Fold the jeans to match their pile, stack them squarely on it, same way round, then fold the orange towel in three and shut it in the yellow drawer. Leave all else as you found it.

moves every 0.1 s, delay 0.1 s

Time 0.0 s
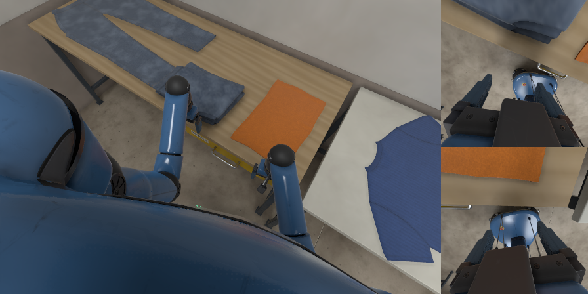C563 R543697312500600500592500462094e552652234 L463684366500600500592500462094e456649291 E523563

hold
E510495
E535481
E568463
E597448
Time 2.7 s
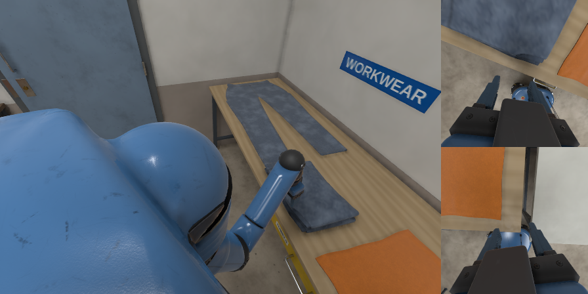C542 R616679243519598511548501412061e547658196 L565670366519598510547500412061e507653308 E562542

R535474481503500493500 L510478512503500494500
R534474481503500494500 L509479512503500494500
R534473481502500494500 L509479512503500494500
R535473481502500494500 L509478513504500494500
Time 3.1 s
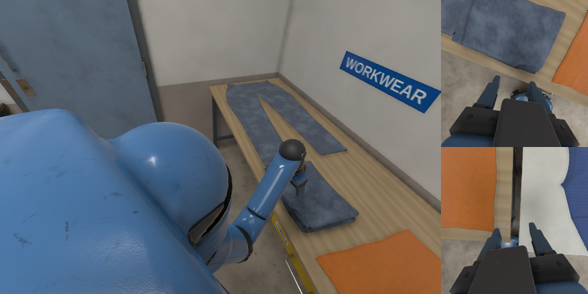C542 R632667234528595516547501412061e555656197 L569661371528595515547500412061e510650313 E562542

R535474480503500494500 L509478513504500494500
R535474480503500494500 L510478512503500494500
R534473481503500494500 L510479511503500494500
R534473481503500494500 L509479512503500494500
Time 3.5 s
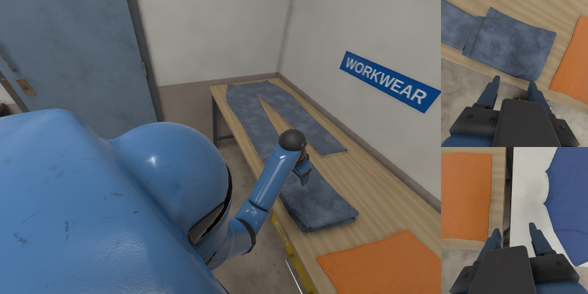C542 R649654225537591520548500412061e570652197 L574650377538590520547500412061e513647318 E562542

R535473480503501494500 L509478513503500494500
R534473481503501493500 L509478513503500494500
R534473481503500493500 L509478512503500494500
R533474481503500494500 L509479511503500494500
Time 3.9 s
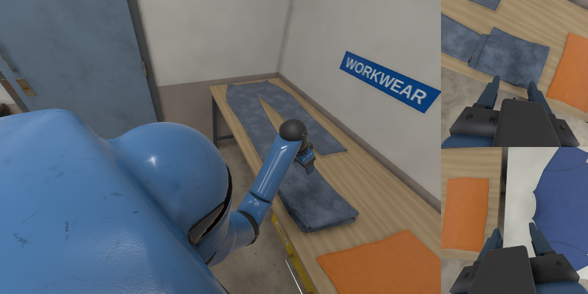C542 R662644217544587524547500412061e579648194 L577642382545586523547500412061e514645322 E562542

R527478484503500495500 L507482509503500496500
R519484489502500497500 L505488507502500497500
R510491494 L503493504
hold
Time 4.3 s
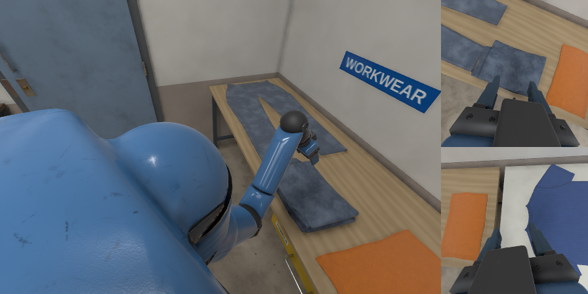C542 R675634210550582527547501412061e589642191 L581634387550582527547500412061e516642326 E562542

hold
R499500500500500499500
hold
R500500500
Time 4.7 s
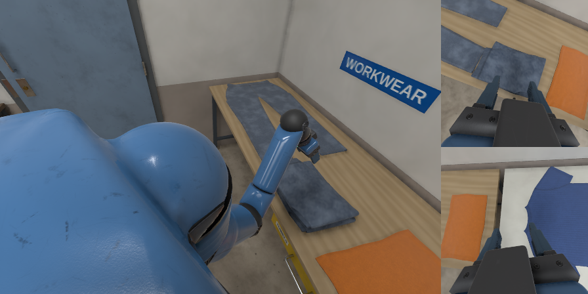C542 R675634210550582527547500412061e588642191 L581634387551582527547500412061e517642326 E562542

B500501499
B502509490
B505523475
B508538460
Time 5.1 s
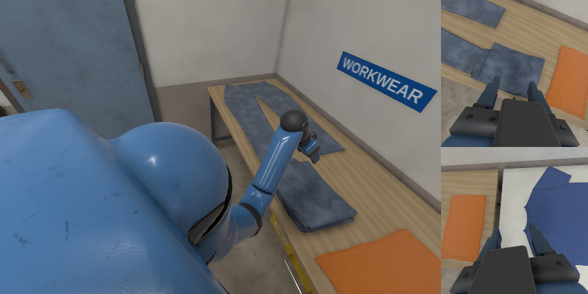C542 R675634211550582528547501412061e589642192 L581633387551582527547500412061e515642326 E562542

B510547451
B510549447
B509544453
B507533464
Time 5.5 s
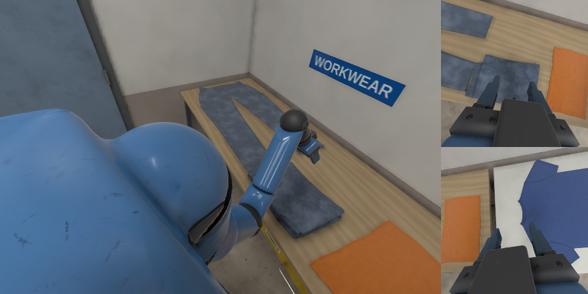C543 R675633210551582527548500412061e591642189 L581634386551582526547499412061e517642322 E562542

B504517480
B501505493
B501503500
B501507500
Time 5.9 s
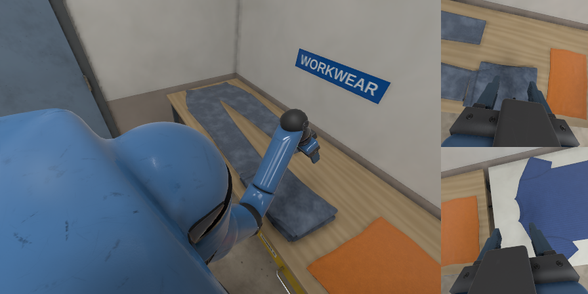C542 R675634210550582527547500412061e588642191 L581634387550582527547500412061e516642325 E562542

B502512501
B502517501
B503522501
B504525500
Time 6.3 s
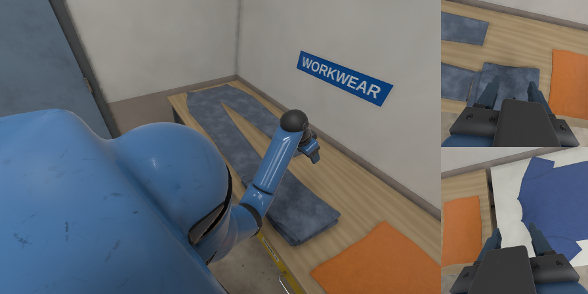C542 R675634210550582527548500412061e589642190 L581634387551582527547500412061e517642324 E562542

B505528500
B505532500
B506536500
B506539500
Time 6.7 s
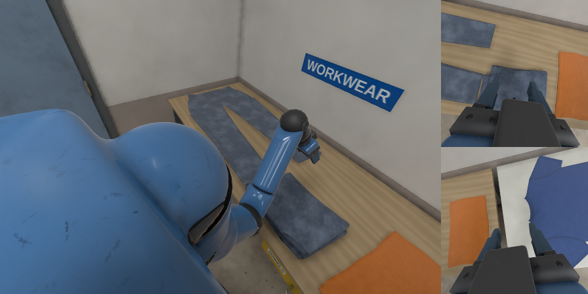C542 R675634211550582528547501412061e588642190 L581634387550582527547500412061e517642325 E562542

B506543501
B507547501
B508550500
B509552500
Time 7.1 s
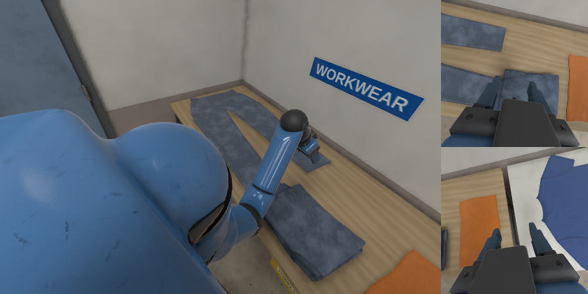C542 R675634210550582527547500412061e588642191 L581634387551582527547500412061e517642326 E562542

B509555500
B509558500
B509560500
B510562501
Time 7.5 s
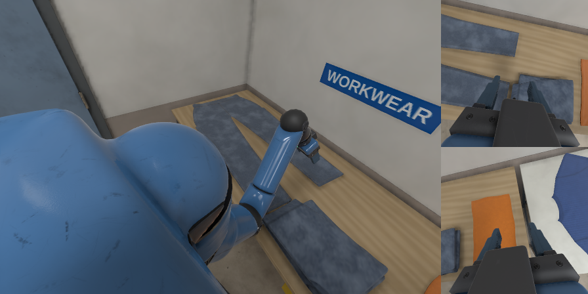C542 R675634210550582527547500412061e589642188 L581634387550582527547500412061e517642323 E562542

B510565501
B510567500
B511569500
B511570501
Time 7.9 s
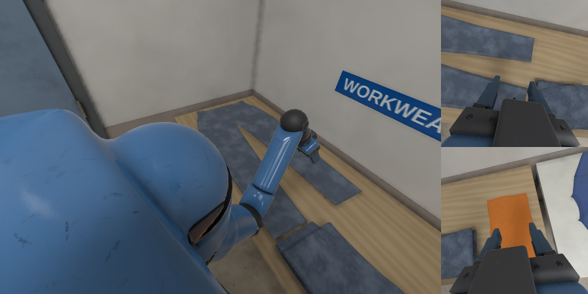C542 R675634210550582527547500412061e588642191 L581634387551582527547500412061e517642326 E562542

B511571501
B511572500
L499500500 B512573500
B512573501
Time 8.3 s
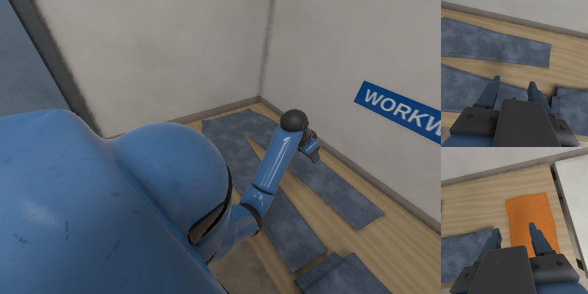C542 R675634210550582527547500412061e590642187 L581634387551582527547500412061e518642322 E562542

B512574501
B511573500
B511573500
B512573501
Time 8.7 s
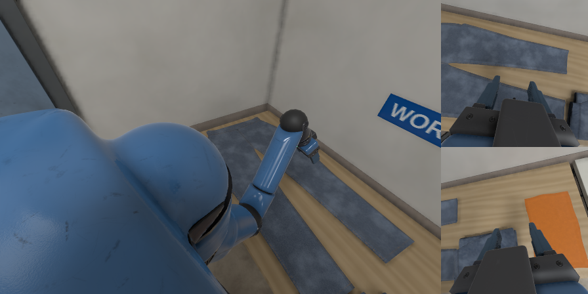C542 R675634210550582527547500412061e589642187 L581634387551582527547500412061e518642321 E562542

B512573501
B511572500
B511571500
B511569501
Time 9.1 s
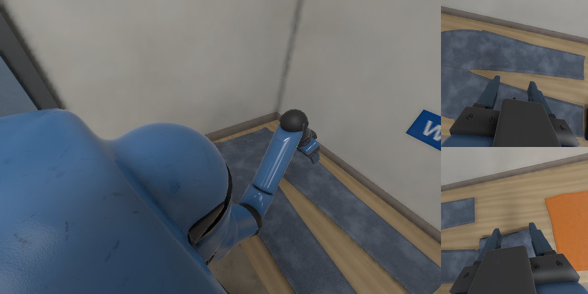C542 R675634210550582527547500412061e588642190 L581634387551582527547500412061e516642325 E562542

B511568501
B510567500
B510565500
B510562500
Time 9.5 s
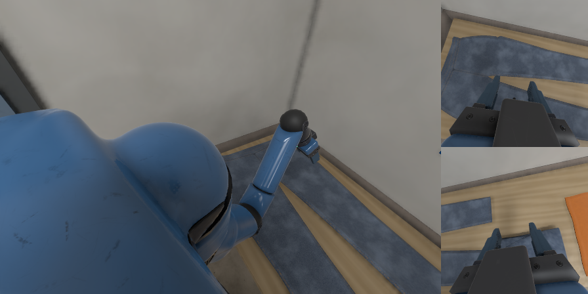C542 R675634210550582527547500412061e589642187 L581634387551582527547500412061e518642322 E562542

B510559500
B509557501
B508554501
B508552500
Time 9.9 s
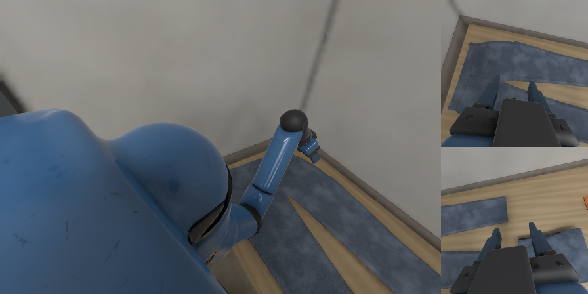C542 R675634210550582527547500412061e589642188 L581634387551582527547500412061e518642322 E562542

B508549500
B507546500
B506542500
B506539500
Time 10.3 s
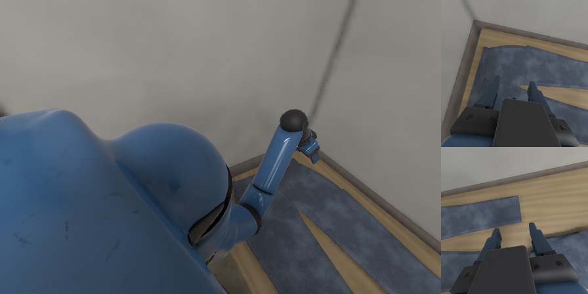C542 R675634210550582527547500412061e589642188 L581634387551582527547500412061e517642323 E562542

B506535501
B505531500
B504527500
B504523500
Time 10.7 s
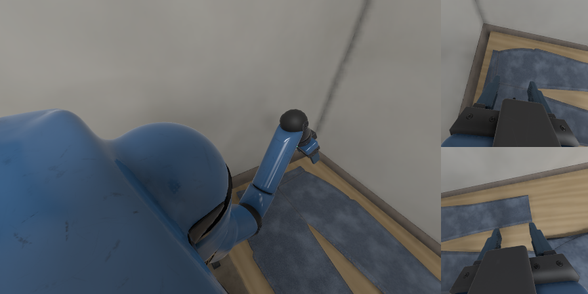C542 R675634210550582527547500412061e588642190 L581634387551582527547500412061e517642325 E562542

B503520500
B502516500
B502512501
B502507500
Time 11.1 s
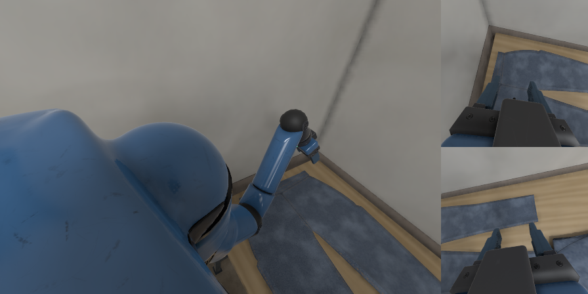C542 R675634210550582527547500412061e589642190 L581634387551582527547500412061e517642325 E562542

hold
hold
hold
hold
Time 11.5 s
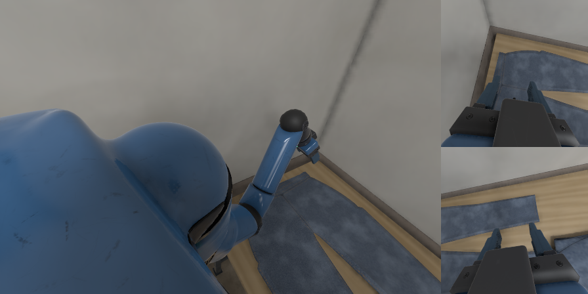C542 R675634210550582527547500412061e588642191 L581634387551582527547500412061e516642326 E562542

hold
hold
hold
hold
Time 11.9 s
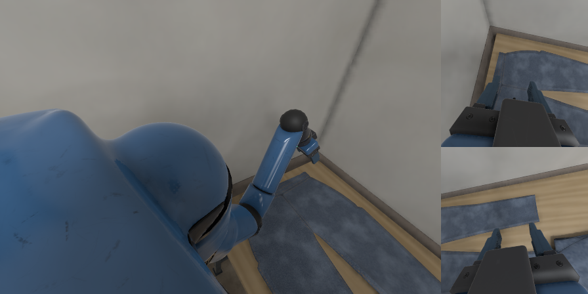C542 R675634210550582527547500412061e588642191 L581634387551582527547500412061e517642325 E562542

hold
E495501
E477505
E447511
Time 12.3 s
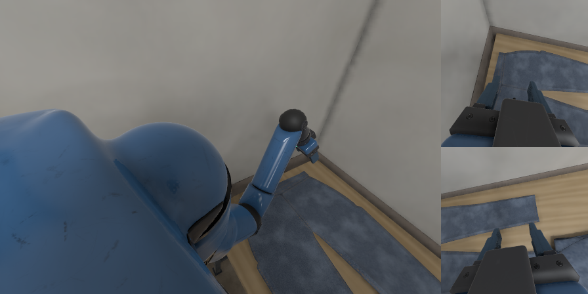C542 R675634212550582528548500413061e589642192 L579634388550582527548500412061e515642326 E561542

E413518
E384524
E365528
E359530
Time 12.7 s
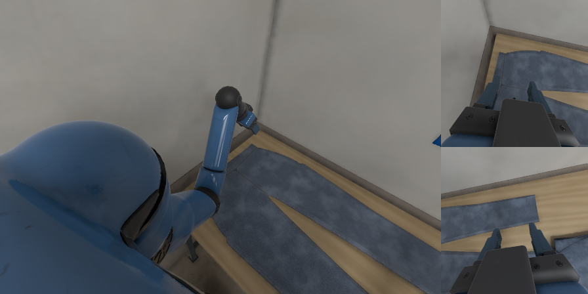C547 R669632280536582545578500437061e596640229 L514632407536582544577500436061e478640326 E539547

E366528
E385524
E415518
E450510
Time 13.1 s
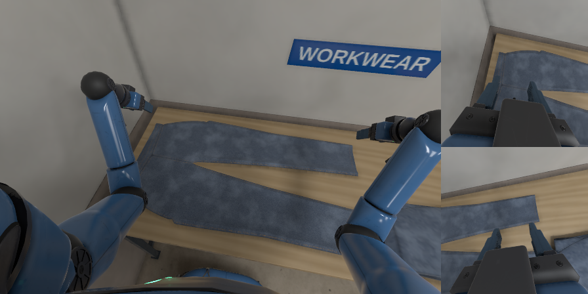C554 R615630366506582557599500489061e582638283 L416630389507582557599500488061e430638302 E507554

hold
hold
hold
hold
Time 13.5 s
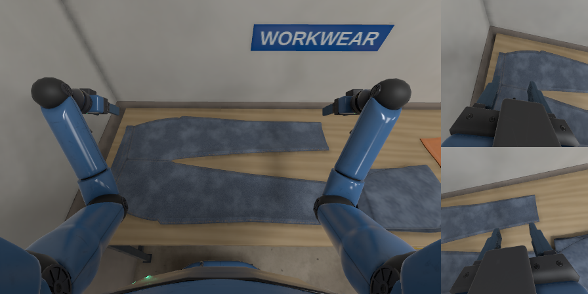C555 R598630379499582557600500501061e575638293 L398630378500582557600500500061e422637293 E500555

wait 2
B501499500
B505495500
B513488499
B519482499
B521480499
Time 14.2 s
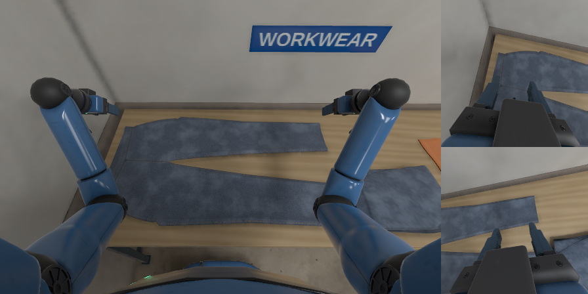C555 R598629380500582558600500501061e576638295 L398629379500582558600500500061e423637294 E500555

B518483498
B511489499
hold
hold
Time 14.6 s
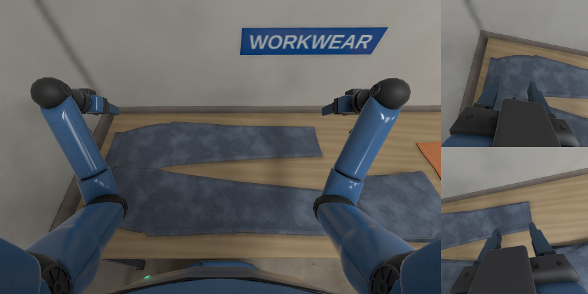C556 R597631378499582557600501501061e573637291 L397630378499582557600501500061e420637291 E500555

hold
hold
hold
hold
